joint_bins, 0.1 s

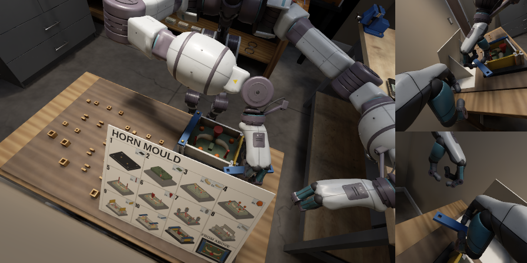R joints 136 17 -98 91 58 -67 72, 854 146 923, 12 2 -99, 97 21 12, 8, tips 24 37 133, 26 76 135, 9 55 79. L joints 121 40 -66 54 114 -83 -61, 930 301 957, 3 -13 -99, -26 96 -14, 8, tips 24 -38 133, 26 -79 135, 9 -54 93. Torso joints 280. Base. Camera 1135 -41 1494, -57 1 -82, -16 98 13

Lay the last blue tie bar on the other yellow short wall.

128 132 129 132 132 137 115 0 128 128 128 128 128 128 128 128 128 128 128 128 128 128 128 128 18 128 128 128 128 128 128 128 128 128 129 128 128 128
